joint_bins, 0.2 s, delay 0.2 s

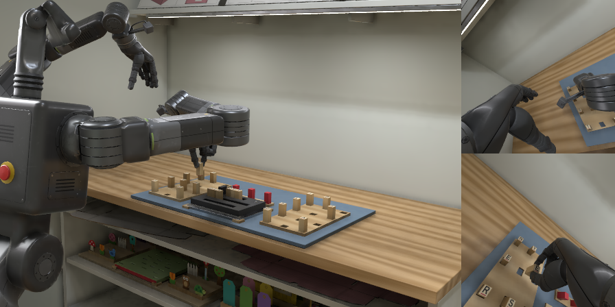R joints 103 32 -88 94 57 -83 75, 613 -129 99, 1 0 -100, 98 -20 0, 3, tips 15 33 124, 16 59 126, 6 44 70, -10 40 62, -21 39 56. L joints 129 17 -77 85 83 -100 67, 514 19 345, 0 0 -100, -100 0 0, 96, tips 15 12 123, 21 -106 124, 4 -106 125, -13 -107 122, -28 -104 102. Torso joints 185. Base. Camera -835 -1013 466, 87 46 -19, 47 -88 2

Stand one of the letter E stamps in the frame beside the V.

127 155 131 154 129 126 127 0 128 128 128 128 128 128 128 128 127 128 129 127 128 127 127 128 128 128 128 128 128 128 255 128 128 128 128 128 128 128 128 128 128 128 128 128 128 128 128 128 128 128
